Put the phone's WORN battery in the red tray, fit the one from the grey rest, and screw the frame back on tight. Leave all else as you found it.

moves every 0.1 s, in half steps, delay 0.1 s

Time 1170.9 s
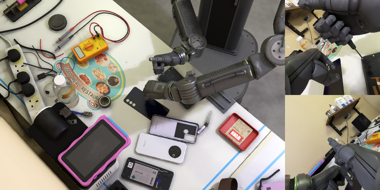C567 R505814398467494406407484534000t559578567i519536549m505534543r490533539l477530541e524819502 L501836393480598507592521468006t513474604i513447605m506463563r492466555l482467550e598779404

R498490501
R501488502
R501490502
L501498502
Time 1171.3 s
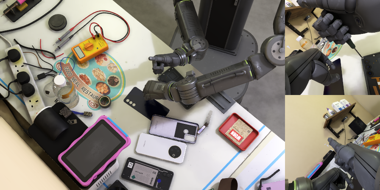C567 R504813398464493407408484537000t559578567i519536549m505534543r490533539l477530541e525818501 L501836393480598507592521468006t513474604i513447605m506463563r492466555l482467550e598779404

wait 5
R499500503
hold
hold
hold
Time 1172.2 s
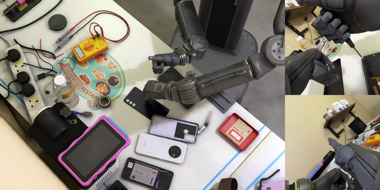C567 R504812398464493407408485537000t559578567i519536549m505534543r490533539l477530541e525818501 L501836393480598507592521468006t513474604i513447605m506463563r492466555l482467550e598779404

R515496500500458500500e430500536
R529494501500416500500e369492570
R541496509500384500500
R544496516500372500500
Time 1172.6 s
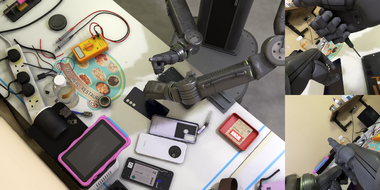C567 R509812397500493400401484501000t559578567i519536549m505534543r490533539l477530541e509817510 L501836393480598507592521468006t513474604i513447605m506463563r492466555l482467550e598779404

R545498524498368501500
R541498531498368501500
R534502535501370502500
R523506540503370503500
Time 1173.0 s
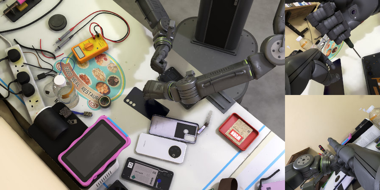C567 R519811402570490429428483432000t559578567i519536549m505534543r490533539l477530541e474803512 L501836393480598507592521468006t513474604i513447605m506463563r492466555l482467550e598779404

R508506544504370505500
R497506549504370505500
R489508550505368507500
R488508548505372507500
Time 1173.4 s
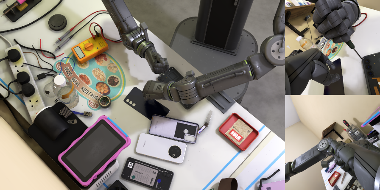C567 R521812411599491495493481402000t559578567i519536549m505534543r490533539l477530541e454781491 L501836393480598507592521468006t513474604i513447605m506463563r492466555l482467550e598779404

R489508535505406507500
R493506520
R498504510502480504500
R502502504
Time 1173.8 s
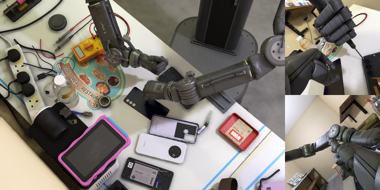C567 R519813417594493534533484407000t559578567i519536549m505534543r490533539l477530541e455777479 L501836393480598507592521468006t513474604i513447605m506463563r492466555l482467550e598779404

R503502501
R503504501
R503502501
hold
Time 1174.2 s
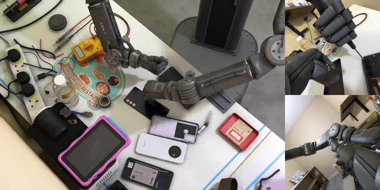C567 R519814417593494535534484407000t559578567i519536549m505534543r490533539l477530541e456777479 L501836393480598507592521468006t513474604i513447605m506463563r492466555l482467550e598779404

hold
R503502501
hold
R503504501
R500506500
R501506497502508499500
R504506494502518499500
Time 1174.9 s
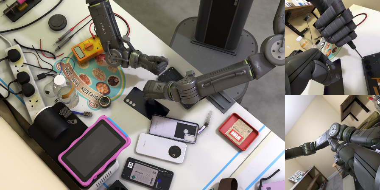C567 R519814417594494535534484407000t559578567i519536549m505534544r490533539l477530541e456777479 L501836393480598507592521468006t513474604i513447605m506463563r492466555l482467550e598779404

R505506491501530497500
R506506489501540497500
R505506487501546497500
R505506487501546497500
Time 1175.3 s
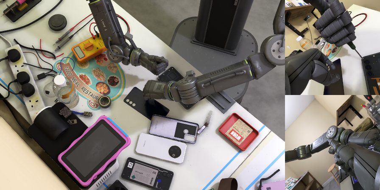C567 R520814415598495518517484403000t559578567i519536549m505534544r490533539l477530541e454778486 L501836393480598507592521468006t513474604i513447605m506463563r492466555l482467550e597779404

R505506485501548497500
R503506486501548497500
R500504485500548496500e510528544
R500504485500548496500
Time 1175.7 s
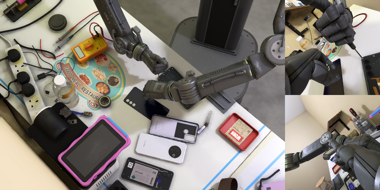C567 R521814411599495490489483402000t559578567i519536549m505534543r490533539l477530541e455782494 L501836393480598507592521468006t513474604i513447605m506463563r492466555l482467550e597779404

R500506485501548497500
R498506486501548497500
R496506486501548497500
R496506486499550498500
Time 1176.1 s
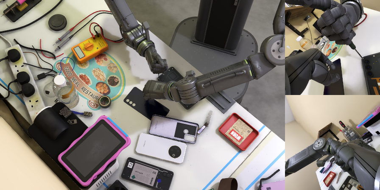C567 R520814407593495463463484409000t559578567i519536549m505534543r490533539l477530541e459788502 L501836393480598507592521468006t513474604i513447605m506463563r492466555l482467550e597779404

R496506484499554498500
R494504485498558496500
R489504485498560496500
R488504486498564496500
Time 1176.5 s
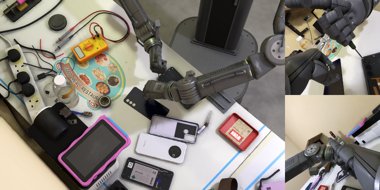C567 R519814403577494436436483425000t559578567i519536549m505534543r490533539l477530541e471801512 L501836393480598507592521468006t513474604i513447605m506463563r492466555l482467550e597779404

R486504486499566498500e618570533
R484506487499566498500e619562520
R484506487499566498500e616552503
R482506488501566497500
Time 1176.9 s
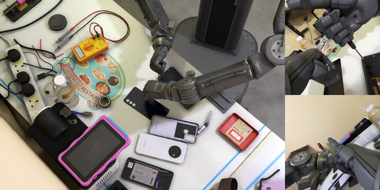C567 R515814400548494413413483453000t559578567i519536549m505534543r490533539l477530541e491812517 L501836393480598507592521468006t513474604i513447605m506463563r492466555l482467550e597779404

R481506491501566497500
R480506493499566498500
R480506498497566499500e584522456
R480506500497566499500e571516446
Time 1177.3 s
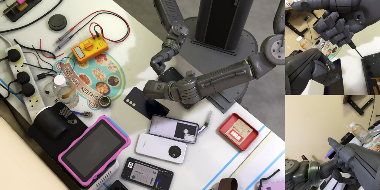C567 R510814398512495401402484489000t559578567i519536549m505534543r490533539l477530541e509817513 L501836393480598507592521468006t513474604i513447605m506463563r492466555l482467550e597779404

R480504500497562499500
R481504501497556499500
R486504502497546499500e568502456
R488504503497538499500e558500463
